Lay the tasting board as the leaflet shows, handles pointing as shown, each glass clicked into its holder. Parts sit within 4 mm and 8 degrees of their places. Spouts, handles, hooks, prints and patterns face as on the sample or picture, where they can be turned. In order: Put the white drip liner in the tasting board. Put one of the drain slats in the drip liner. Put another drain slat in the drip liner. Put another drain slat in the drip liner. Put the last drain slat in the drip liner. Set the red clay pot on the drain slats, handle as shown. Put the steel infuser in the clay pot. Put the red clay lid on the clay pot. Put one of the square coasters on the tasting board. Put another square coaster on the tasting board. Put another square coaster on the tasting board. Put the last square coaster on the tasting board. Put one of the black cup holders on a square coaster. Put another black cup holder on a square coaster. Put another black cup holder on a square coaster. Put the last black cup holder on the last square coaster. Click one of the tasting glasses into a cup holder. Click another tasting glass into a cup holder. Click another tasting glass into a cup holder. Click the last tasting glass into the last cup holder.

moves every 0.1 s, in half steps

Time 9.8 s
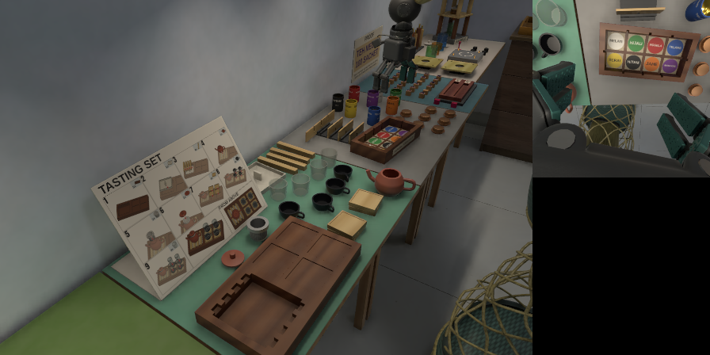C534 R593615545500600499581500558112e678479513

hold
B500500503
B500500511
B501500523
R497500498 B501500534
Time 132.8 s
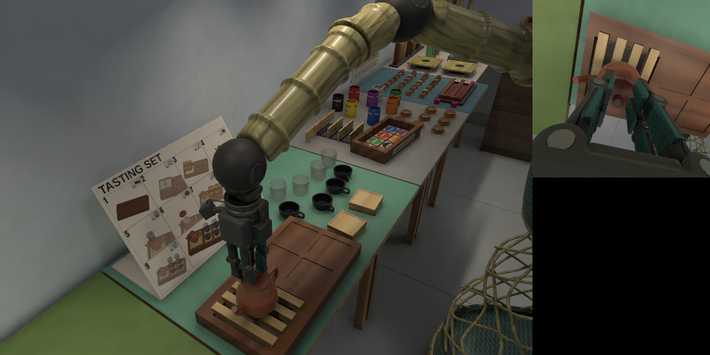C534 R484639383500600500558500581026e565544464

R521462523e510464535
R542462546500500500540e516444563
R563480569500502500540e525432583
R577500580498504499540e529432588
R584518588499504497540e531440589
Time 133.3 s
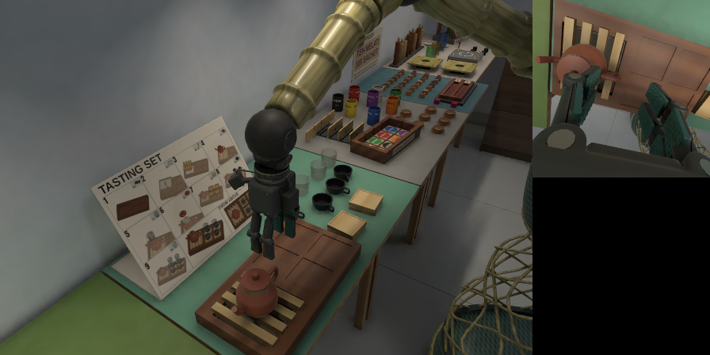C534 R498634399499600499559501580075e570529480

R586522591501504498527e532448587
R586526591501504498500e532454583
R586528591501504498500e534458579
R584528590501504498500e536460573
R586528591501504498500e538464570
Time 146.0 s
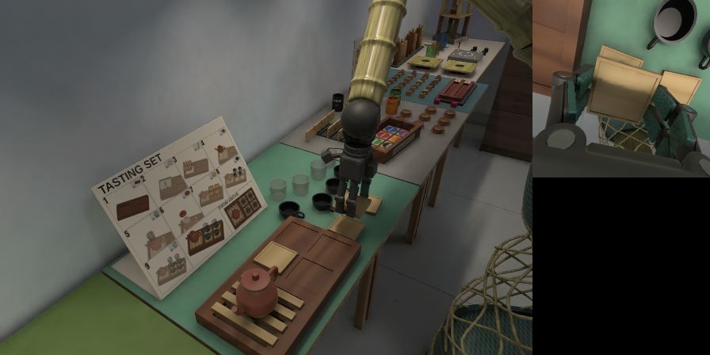C534 R545653448500600501555499584075e589511521

R432466399499502502500e466516435
R432466399499502502500e467518433
R433470397499504502500e466520431
R431476396e465526422
R433488397e464534420
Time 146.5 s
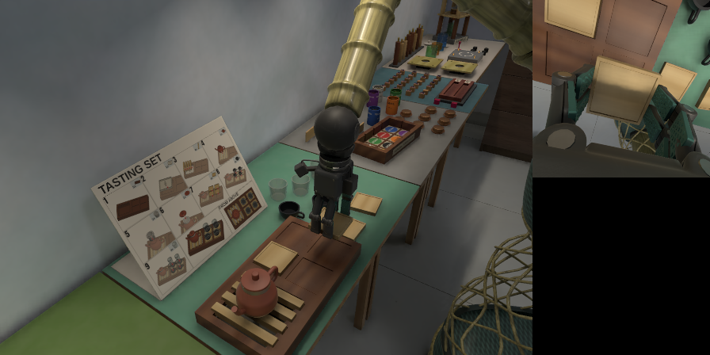C534 R527644420500600501557499582075e579516502

R438516408499502502500e461546420
R447544423e460556426
R466562449e465554447
R483566475
R494552494
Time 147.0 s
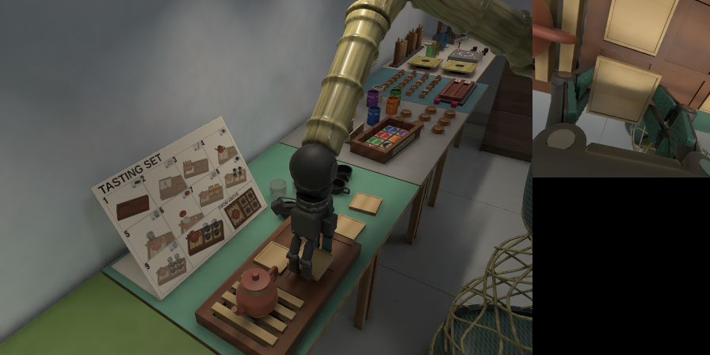C534 R516655402500600500558500582075e570529485

R500534500
R500518500
R499510502
R499504502
hold
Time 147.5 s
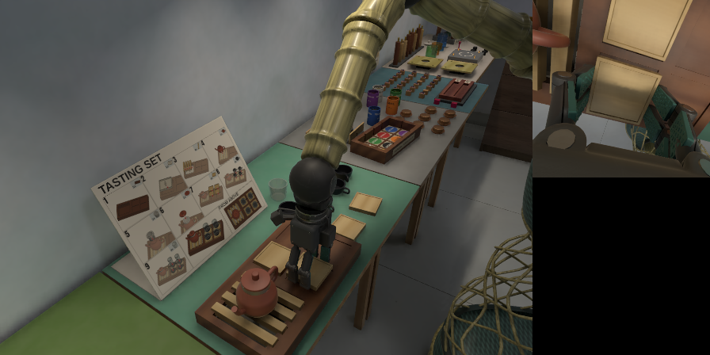C534 R515661402500600500558500582075e569532483

hold
hold
R502504501
R501508503
R500508500
R500508500
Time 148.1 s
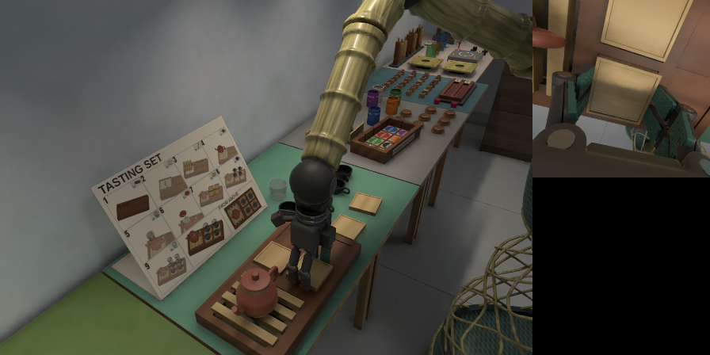C534 R515662402500600500558500582075e568533483

R500508500
R500508500
hold
R503502499
R500500500
R500500500
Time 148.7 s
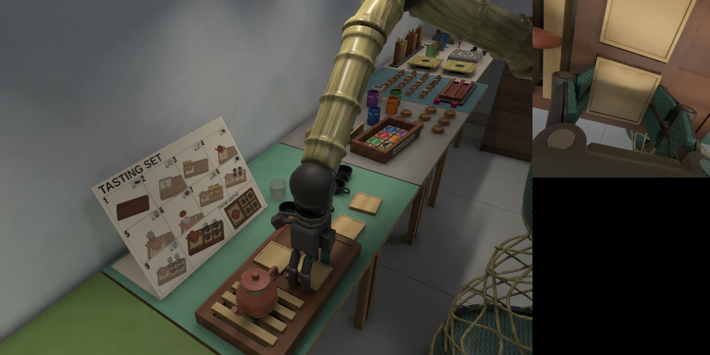C534 R515664402500600500558500582075e568533482

hold
hold
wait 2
R500500500500500500510
R500500500500500500507
hold
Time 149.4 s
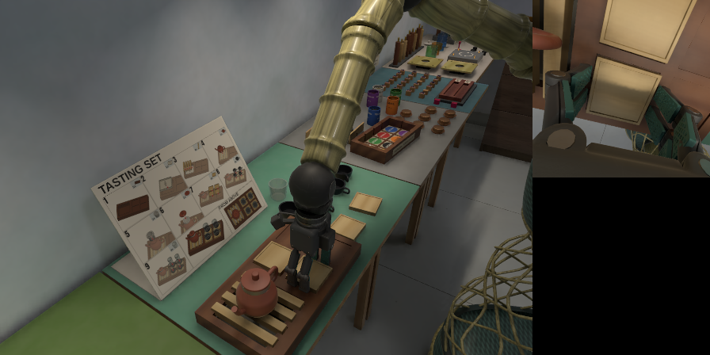C534 R515664402500600500558500582085e568533482

hold
R503492499
R502478501
R515468514
R539466535
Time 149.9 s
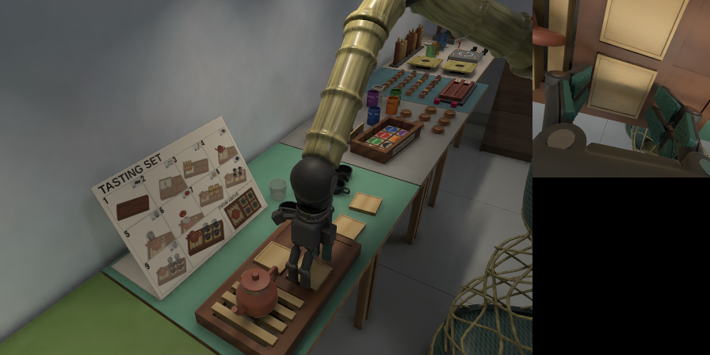C534 R517660403500600500558500582083e570530484

R566470552500502500503e532444549
R589476558e538440551
R602482559e544438545
R610486559e548436540
R603490569501502498500e547442545
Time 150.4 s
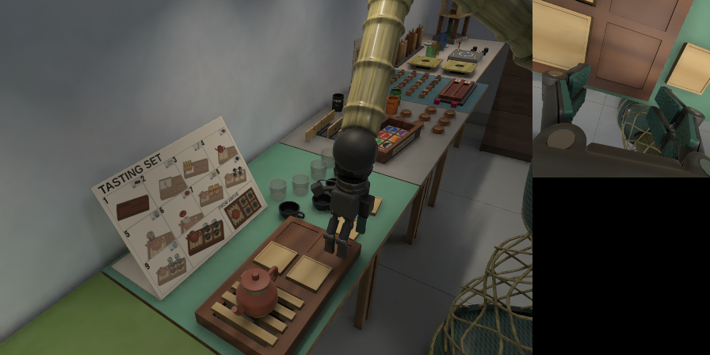C534 R540654418499600500558501581086e581513495

R585494586e547452556
R551500597e536472569
R505508606499502497500e520498580
R474524592e500520569
R465544568e483536541
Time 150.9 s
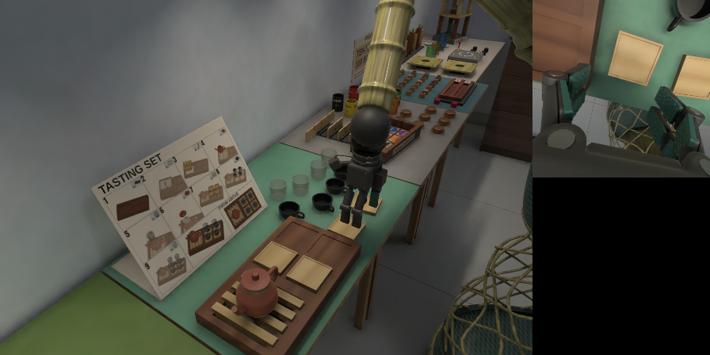C534 R549655443500600499560501580086e588508513

R473550538e477534514
R486540515e479524496
R495524504e488512490
hold
R501502498
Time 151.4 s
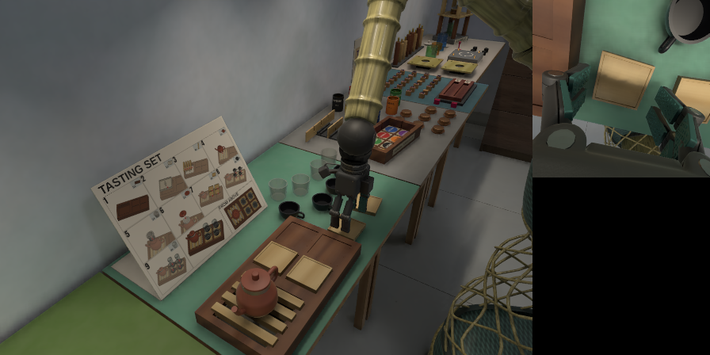C534 R545664449500600500560500580086e584514514

hold
hold
R497516501
R495530504
R496534502
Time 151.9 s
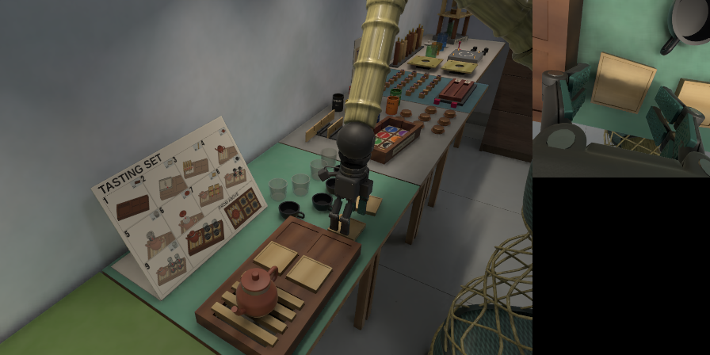C534 R545668449500600500560500580086e583515513

R497528501e485518490
R500520500e489514495
R500510500
R500504500
R501500498
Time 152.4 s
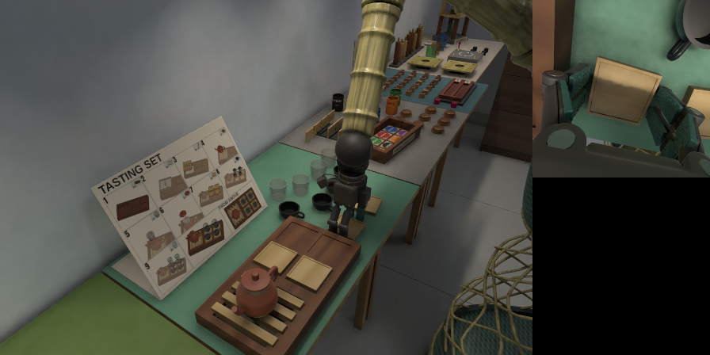C534 R544672449500600500560500580086e580518511

hold
R500498500500498500486
R500500500
R500500500500500500500
hold
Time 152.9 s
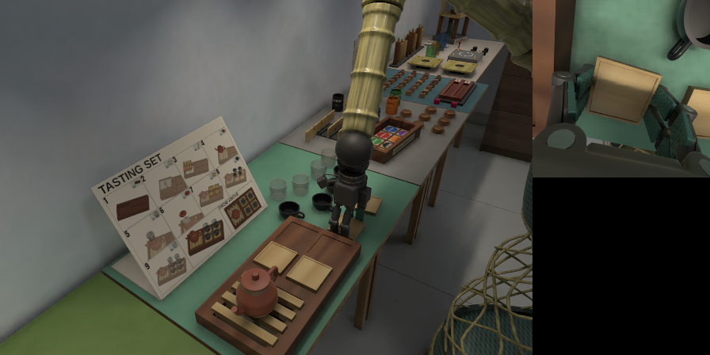C534 R544672449500600500559500581076e580518511

hold
R501500498500500500494
hold
hold
hold
R500484500
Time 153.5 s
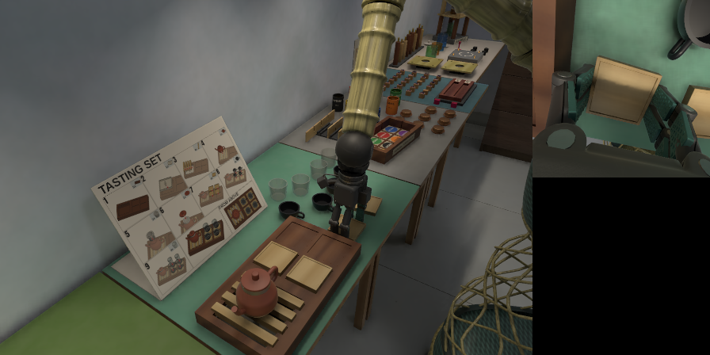C534 R545672449500600500559500581075e580518511

R498464499
R487436494e524476525
R474422485e525478528
R446430462e506494506
R421454442500498500500e481518478
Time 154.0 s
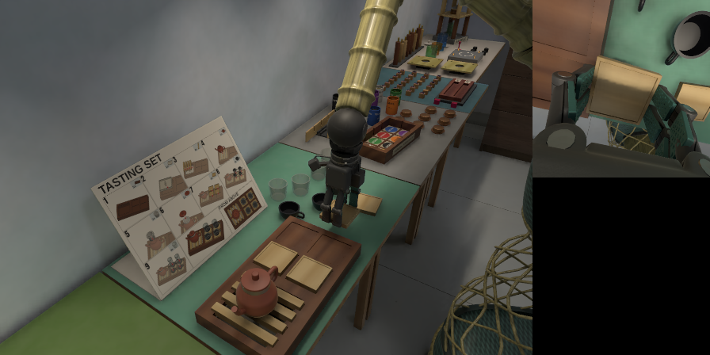C534 R538656445500600500559500581075e585513515

R402484439e461540465
R394504450502498501500e455554463
R405518474
R423524493
R453524503
